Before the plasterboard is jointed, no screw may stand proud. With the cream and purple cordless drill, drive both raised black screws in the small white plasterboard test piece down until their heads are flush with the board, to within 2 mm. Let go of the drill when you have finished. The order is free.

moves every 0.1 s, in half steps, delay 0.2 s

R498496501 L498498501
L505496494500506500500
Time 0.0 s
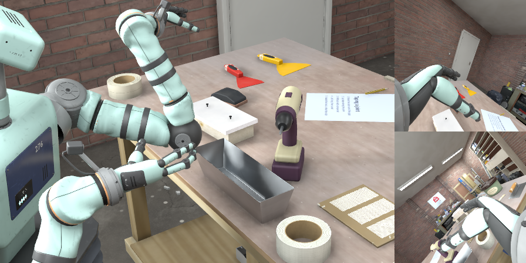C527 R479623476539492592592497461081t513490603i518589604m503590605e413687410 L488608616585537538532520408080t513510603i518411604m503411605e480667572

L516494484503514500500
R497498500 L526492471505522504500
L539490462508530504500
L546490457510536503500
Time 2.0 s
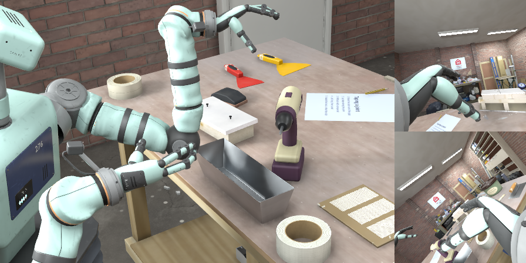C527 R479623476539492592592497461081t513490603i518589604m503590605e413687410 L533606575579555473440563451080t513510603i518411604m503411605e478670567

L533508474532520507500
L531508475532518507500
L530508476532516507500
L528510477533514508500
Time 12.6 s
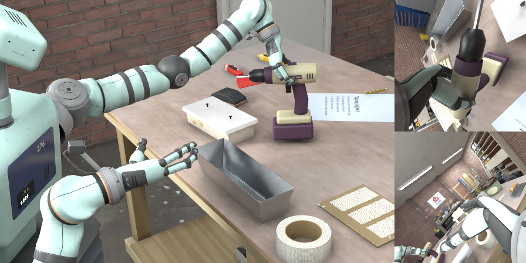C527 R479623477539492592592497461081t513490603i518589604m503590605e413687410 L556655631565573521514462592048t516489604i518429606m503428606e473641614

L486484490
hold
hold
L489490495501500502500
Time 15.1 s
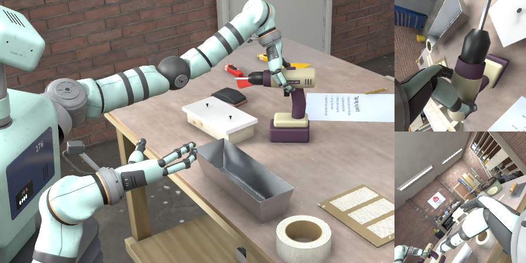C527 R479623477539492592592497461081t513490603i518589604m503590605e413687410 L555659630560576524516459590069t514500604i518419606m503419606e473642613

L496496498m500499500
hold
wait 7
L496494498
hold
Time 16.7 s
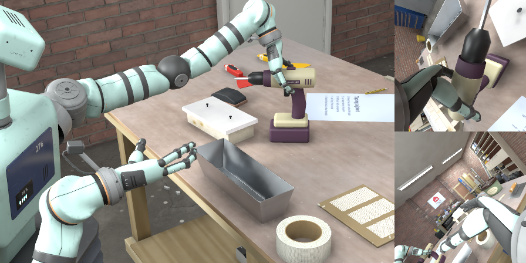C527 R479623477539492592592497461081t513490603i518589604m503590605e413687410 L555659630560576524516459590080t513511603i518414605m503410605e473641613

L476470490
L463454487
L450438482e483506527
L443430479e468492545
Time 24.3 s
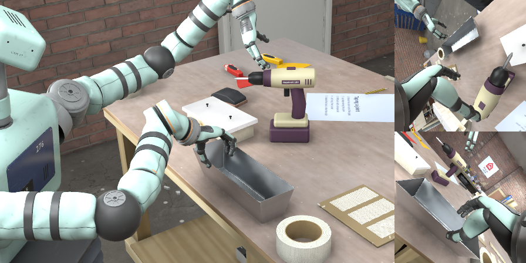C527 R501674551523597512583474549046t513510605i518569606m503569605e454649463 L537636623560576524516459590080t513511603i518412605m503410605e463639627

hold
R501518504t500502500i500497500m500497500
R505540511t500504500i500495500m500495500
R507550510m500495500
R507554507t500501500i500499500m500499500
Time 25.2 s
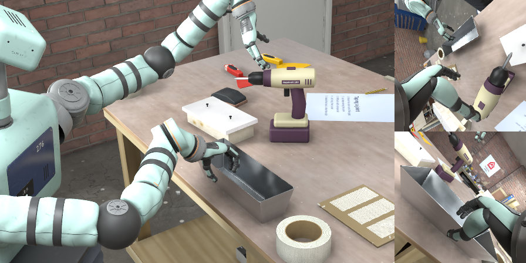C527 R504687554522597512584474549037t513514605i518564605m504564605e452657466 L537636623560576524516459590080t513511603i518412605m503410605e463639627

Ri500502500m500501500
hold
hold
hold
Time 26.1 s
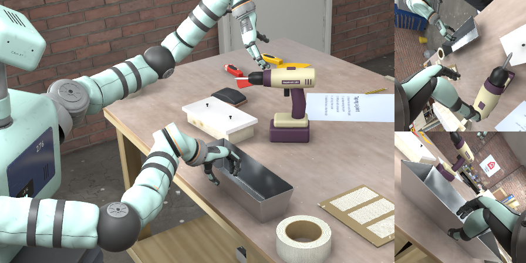C527 R504689554523597513583474549035t513516604i518563605m504564605e452658466 L537636623560576524516459590080t513511603i518412605m503410605e463639627

Rt500501500i500499500m500499500
Rt500505500i500495500m500496500
hold
Ri500495500m500496500
Rt500503500i500495500m500496500
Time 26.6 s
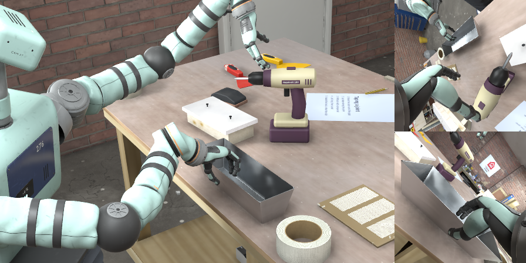C527 R504689554523597513583474549031t513518604i518561605m504562605e452658466 L537636623560576524516459590080t513511603i518412605m503410605e463639627

Rt500503500i500495500m500496500
Rt500503500i500495500m500496500
Rt500504500i500495500m500496500
Rt500504500i500495500m500496500
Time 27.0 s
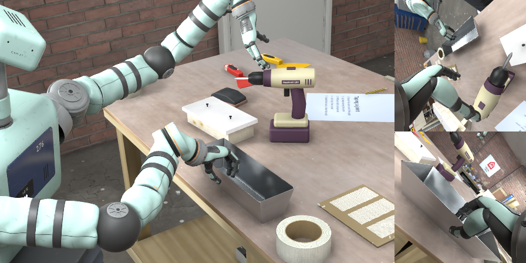C527 R504689554523597513583474549022t513522604i518555605m504557605e452658466 L537636623560576524516459590080t513511603i518412605m503410605e463639627

Ri500495500m500496500
Rt500504500i500495500m500496500
Rt500504500i500495500m500496500
Rt500504500i500495500m500495500
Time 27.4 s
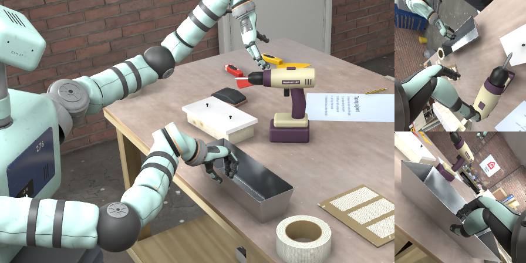C527 R504689554523597513583474549012t513526604i518548605m504552605e452658466 L537636623560576524516459590080t513511603i518412605m503410605e463639627

Rt500504500i500495500m500495500
Rt499504500i500497500m500495500
Rt499504500i500499499m500495500
Rt500504500m500495500
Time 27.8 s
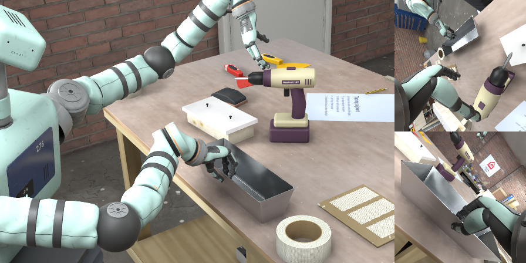C527 R504689554523597513583474549003t513530604i518545606m504547605e452658466 L537636623560576524516459590080t513511603i518412605m503410605e463639627

Rt500501500i500497499m500499500
Rt501509497i499491497m500498499
Rt502517493i499487495m500496497
Rt503521490i498485493m500494496
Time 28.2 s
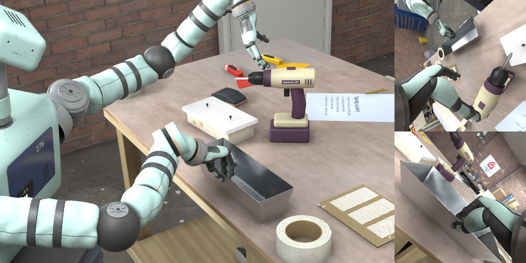C527 R504689554523597513583474549000t513531605i518543606m504544606e452658466 L537636623560576524516459590080t513511603i518412605m503410605e463639627

Rt502520491
R493496497m501496497
R489496495m501496498
R483496490
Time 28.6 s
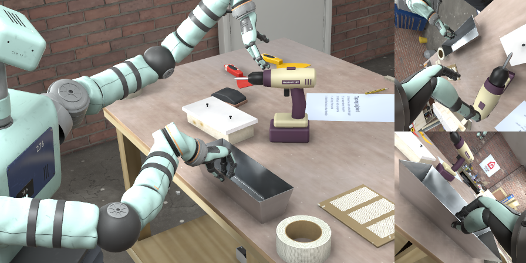C527 R504689554523597513584474549000t513532604i520542606m503543604e452658466 L537636623560576524516459590080t513511603i518412605m503410605e463639627

R475496486
R470496482
R468496483
R472496485
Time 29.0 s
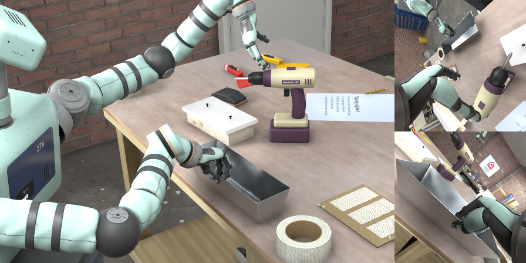C527 R500689552523597513583474549000t513533604i519542606m504544605e452659463 L537636623560576524516459590080t513511603i518412605m503410605e463639627

R480496490
R488496494
hold
hold
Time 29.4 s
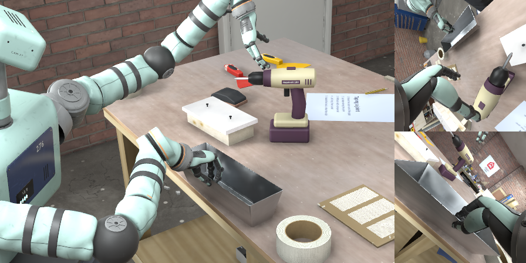C527 R496689549523597513583474549000t513533604i519542605m504544605e452661459 L537636623560576524516459590080t513511603i518412605m503410605e463639627

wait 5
Rt503519491m500494497
hold
hold
hold
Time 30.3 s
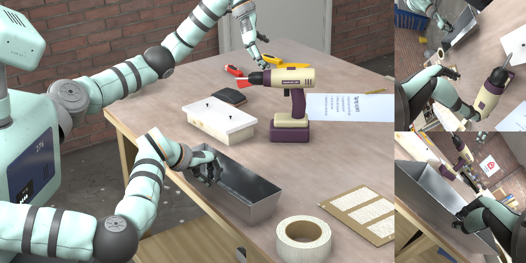C527 R496689549523597513583474549000t513533604i519542605m504544605e452661459 L537636623560576524516459590080t513511603i518412605m503410605e463639627

hold
hold
hold
hold
hold
hold
hold
hold
Rt504520492
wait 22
Rt504521491i497485493
hold
hold
Rt505520491i499486494
hold
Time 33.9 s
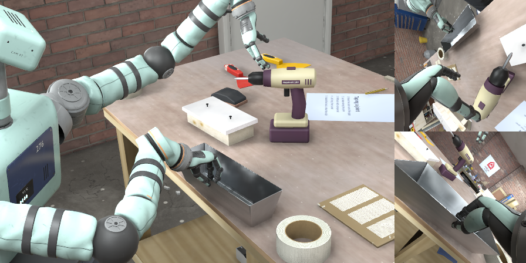C527 R496689549523597513583474549000t513532604i517542605m504544605e452661459 L537636623560576524516459590080t513511603i518412605m503410605e463639627

hold
Ri500487495 Lt500502500i500496498m500499500
Lt500508496i500489494m500494497
Lt498514492i500483490m500486492
Lt500516489i500482488m500485490
Rt504521491i497486494 Lt499513490i500484488m500485489
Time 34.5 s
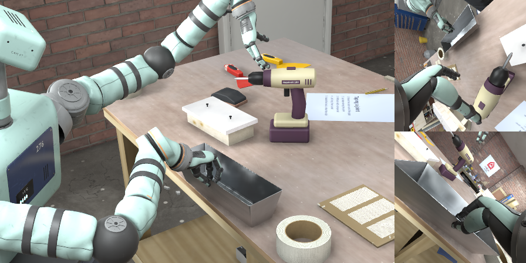C527 R496689549523597513583474549000t513532604i519541605m504544605e452661459 L537636623560576524516459590080t513516601i518408603m503407604e463639627

Lt500508493
Li500495495
Lm500498498
Rt503517493i498490496m500496498
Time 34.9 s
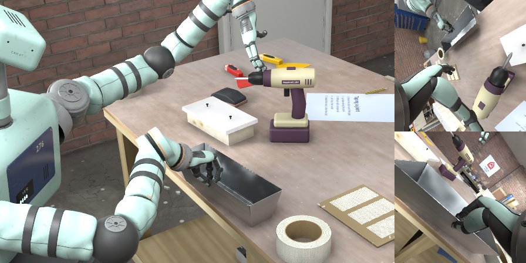C527 R496689549523597513583474549000t513532604i518541605m504544605e452661459 L537636623560576524516459590080t512531590i518391591m503391592e463639627

Rt501507498i499496499m500498499
Rt500499500i501500500m500501500
R496496498t501499500i501501500
Rt501499500i501502501m500502500
Rt501498500i500503501m500503500
Rt501496500i500507501m500506500
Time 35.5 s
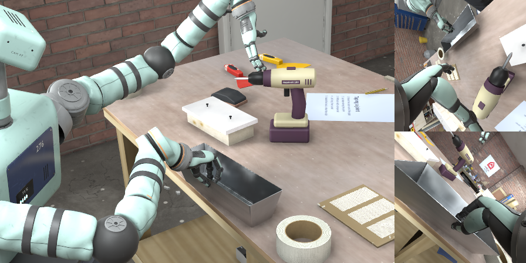C527 R496689549523597513583474549001t512530605i518542605m504545605e452661459 L537636623560576524516459590080t512531589i518390590m503390591e463639627

Rt500489499i500517499m500511500
Rt500486500i500519500m500515501
Rt500483500i500519499m500516501
Rt500482500i500519499m500518500
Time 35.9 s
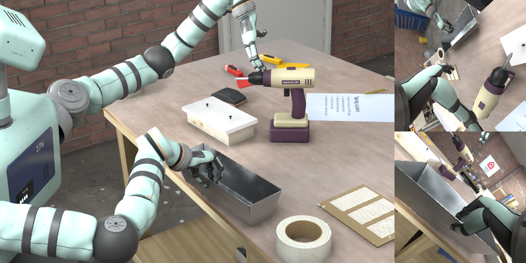C527 R495689549523597513583474549011t513526605i518548607m504550605e452661459 L537636623560576524516459590080t512531589i518390590m503390591e463639627

Rt500481500i500518499m500519500
Rt500482499i500519499m500519499
Rt500488500
Rt500494500
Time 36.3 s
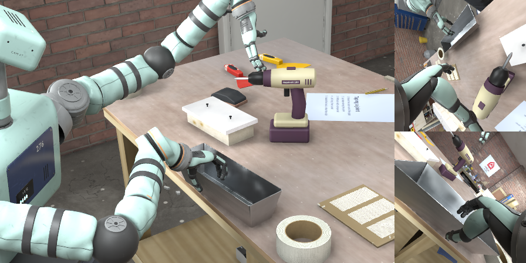C527 R495689549523597513583474549054t513505605i518572606m504571606e452661459 L537636623560576524516459590080t512531589i518390590m503390591e463639627

Rt500499500m500503500
hold
R496494498
R496490498
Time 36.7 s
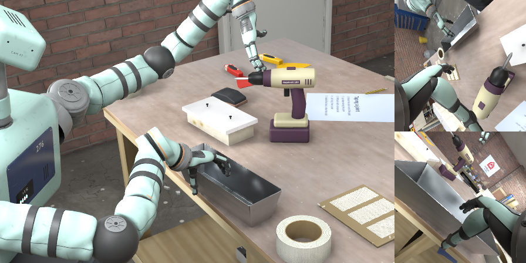C527 R495689549523597513583474549078t513494605i518585605m504584605e452661459 L537636623560576524516459590080t512531589i518390590m503390591e463639627

R495480496 L496494505497496500500
R491466494 L497492512494490502500
R485448493e505468494 L494488519491482504500
R483438490e507460493 L496486525487476507500
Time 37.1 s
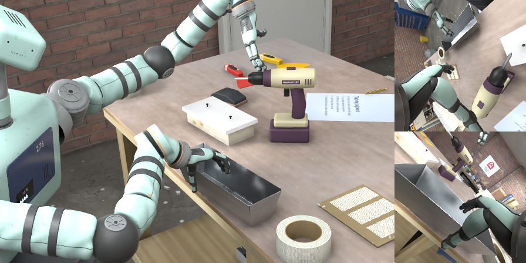C527 R495686549523597513583474549078t513494604i518585605m504585605e452660459 L537636624560577524514461591080t512531589i518390590m503390591e462639627

R481446487490494500500 L495488528486476505500
R482460481480486500500 L494488526486476505500
R480464480474482501500 L496488525487474507500
R481464477471480501500 L496490525489474505500
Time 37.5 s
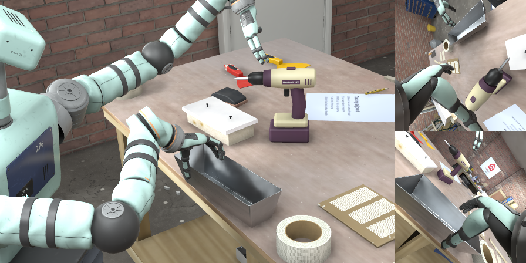C527 R492675546523597508582476553078t513494604i518585605m504585605e453652457 L536634630552581526499470595080t512531589i518390590m503390591e462635627

R481464477472478498500 L493490525489474505500
R481464477472476498500 L493490525489474505500
R483464476473476497500 L492492523489474505500
R484466477475474496500 L492492523491474504500
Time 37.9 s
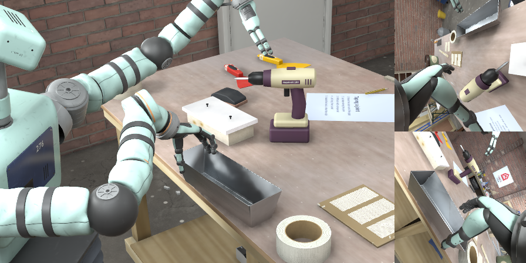C527 R488668541523597491572489569078t513494604i518585605m504585605e454641456 L536633637542586527481479596080t512531589i518390590m503390591e462632627

R485468476475474496500 L494494522492474506500
R487468475475474496500 L492496520490474507500
R487470475477474495500 L491496519491474504500
R487472475477474492500 L490498520491474504500
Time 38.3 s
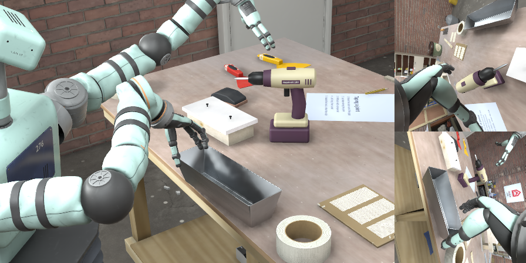C527 R485661535530593478556502583078t513494604i518585605m504585605e453633453 L535632642532590528463485592080t512531589i518390590m503390591e461629627

R488472477477472492500 L490498520492474506500
R490474475477472492500 L488498518492472506500
R491474474479472491500 L490500517493472505500
R491476474480472490500 L489502515493474505500
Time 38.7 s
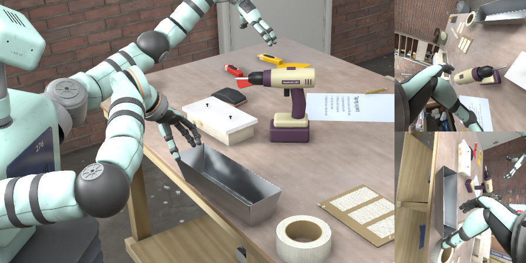C527 R484655530541586469537515592078t513494604i518585605m504585605e452628451 L533633647523594526445490583080t512531589i518390590m503390591e460628628

R491478474480472490500 L486504515492474503500
R493478476480474490500 L488504514492472503500
R494478475481474487500 L486506515493472505500
R496480473481472487500e498512484 L485508513493474505500
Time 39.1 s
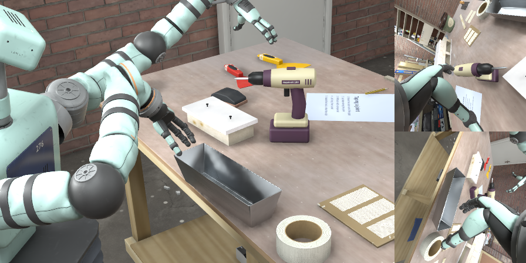C527 R483650524555577467518527594078t513494604i518585605m504585605e451626447 L531634651514596525429492570080t512531589i518390590m503390591e457629631

R496482473481472487500e498514484 L485508510492472503500
R497484475481472487500e496506481 L485510510492472503500
R497484475482474486500 L484512509495474503500
R499484474481474484500 L484512509495474503500
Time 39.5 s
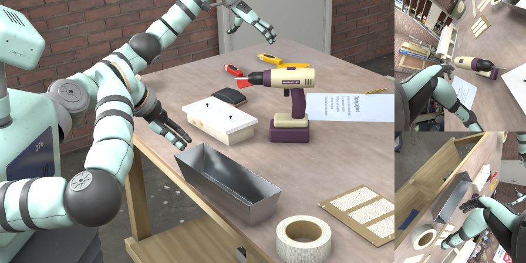C527 R483646519570565470502540592078t513494604i518585605m504585605e450626443 L529637654506598521416493554080t512531589i518390590m503390591e453631634

R501486474481474484500 L481514508495472503500
R501486474483474483500 L480516507494472502500
R500486476483474483500 L482516506494472502500
R501486474483474483500 L481518504496472501500
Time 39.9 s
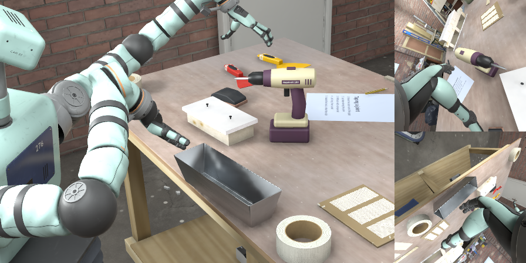C527 R484642514582552478489553584078t513494604i518585605m504585605e449628437 L525641657499598518407492535080t512531589i518390590m503390591e447633639

R503488473482474481500 L478520503496472501500
R503490473482476481500 L477524502496472501500e468510518
R504490475482476481500 L477526499496472501500e472518515
R505490477482476481500 L477528499496472501500
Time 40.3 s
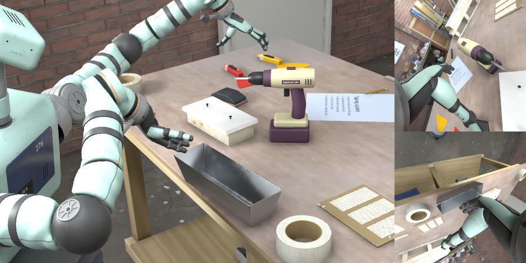C527 R486640509592537490481566573078t513494604i518585605m504585605e447631432 L522646658494599513401493514080t512531589i518390590m503390591e439633643

R507490475482476478500e493534480 L476530497496472501500
R507492475482476478500e492538481 L475530496497472500500
R506492474482476478500 L474532494496472498500
R506492474482478478500 L473534493496472498500
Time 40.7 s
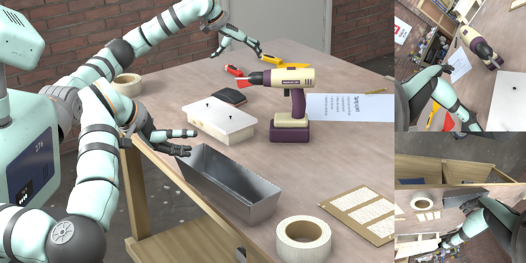C527 R488638504597522504479578559078t513494604i518585605m504585605e445637426 L517653658492599508401493492080t512531589i518390590m503390591e432638647

R507494475482478478500 L471536491498472497500
R510492476481478477500 L470536489498472497500
R511494475481480477500 L470540489497472495500
R511496475481480477500 L469542488495474493500
